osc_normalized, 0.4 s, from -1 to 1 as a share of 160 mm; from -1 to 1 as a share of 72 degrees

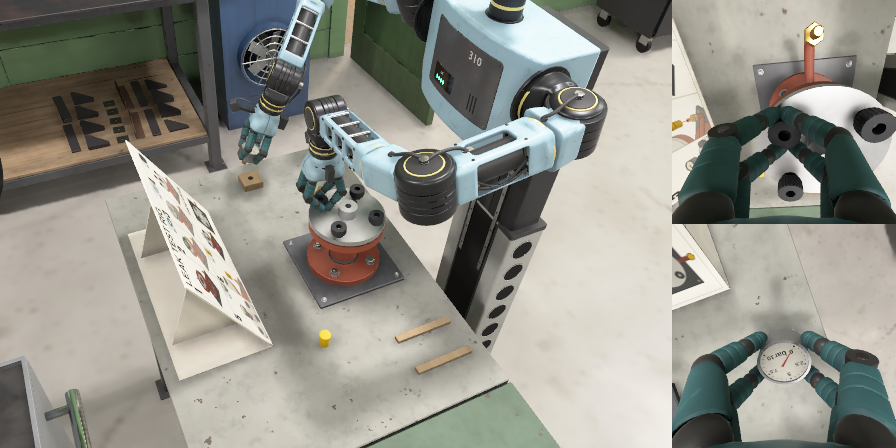R 425 -349 107, 37 -11 -92, -33 -95 -2, 31, tips 19 -23 130, 19 24 131, -19 24 130, -19 -24 130. L 370 -62 170, 0 0 -100, -100 10 0, 0, tips 21 3 128, 19 -11 131, -19 -3 128, -19 11 131. Base. Camera 817 791 1073, -35 -61 -71, -90 44 6

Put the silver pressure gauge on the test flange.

[0.000, 0.000, 0.000, 0.000, 0.000, 0.000, 0.71, 0.000, 0.000, 0.000, 0.000, 0.000, 0.000, 0.000, 0.000, 0.000, 0.000, 0.000, 0.000, 0.003, -0.003, 0.001, 0.000, 0.001, 0.022, 0.95, 0.009, 0.019, 0.001, 0.000, -0.017, 0.003, 0.000, -0.019, -0.002, 0.000, 0.023, 0.006, 0.000, 0.000, 0.000]
